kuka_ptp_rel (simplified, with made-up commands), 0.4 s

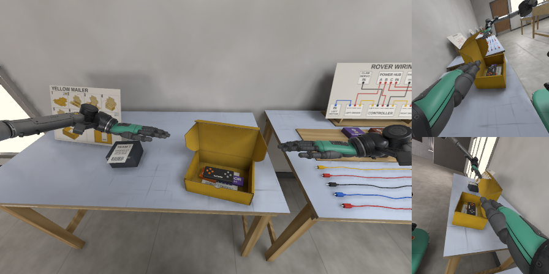R joints 43 55 -33 77 118 -83 -59, 480 -265 939, -20 40 -90, 37 88 31, 30, tips 56 104 74, 27 144 97, 4 153 102, -17 144 98, -40 123 85. L joints 97 60 -118 66 -16 73 96, 493 302 938, -20 -40 -89, -37 88 -31, 30, tips 55 -104 75, 27 -145 95, 5 -153 102, -17 -145 97, -40 -123 85. Torso joints 281. Base. Head 8 35. Camera 123 11 1345, 76 12 -64, 14 -99 -1

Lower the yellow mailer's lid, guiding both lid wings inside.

R: PTP_REL {A1 -0.94, A2 0.94, A3 0.57, A4 0.96, A5 0.70, A6 0.23, A7 -0.28}
L: PTP_REL {A1 0.98, A2 1.25, A3 -0.18, A4 2.40, A5 -0.78, A6 -1.06, A7 0.65}
L: GRIP(30.6)
SET_base({forward 45.8, left 38.0, turn_left -6.45})
